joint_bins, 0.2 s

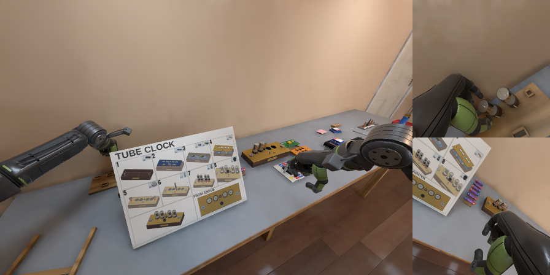R joints 90 59 -74 113 81 -72 25, 480 -196 977, -1 -1 -100, 86 51 -1, 17, tips 17 24 106, 17 70 108, 6 44 74, -10 41 66, -22 39 60. L joints 74 71 -69 83 56 -70 52, 541 531 891, 0 0 -100, -79 -61 0, 25, tips 15 -19 124, 15 -74 126, 6 -44 74, -10 -40 66, -21 -39 60. Torso joints 336. Base. Camera 110 20 1327, 84 18 -52, 21 -98 0

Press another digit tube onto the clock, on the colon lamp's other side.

128 128 128 128 128 128 128 47 128 128 128 128 128 128 128 128 128 128 128 128 128 128 128 128 128 128 128 128 128 128 48 128 124 128 128 132 128 128 128 128 128 128 128 128 128 128 128 128 128 128
